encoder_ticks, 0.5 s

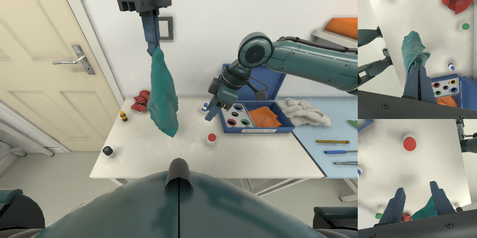R joints 95 46 -85 115 101 -80 -6, 407 -107 192, 3 28 -96, -97 25 5, 44. L joints 124 20 -90 81 120 -105 -51, 436 60 385, 1 0 -100, 90 -44 1, 2. Torso joints 342. Base. Head 0 48. Camera 108 0 488, 67 0 -74, 0 -100 0
3124,2571,1080,3356,3194,1135,1981,44,3456,2270,1022,2964,3413,852,1467,2,342,0,0,2048,2048,2594

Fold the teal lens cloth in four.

3064,2645,1118,3378,3222,1242,1870,44,3467,2291,1013,2984,3423,852,1250,1,343,0,0,2048,2047,2593
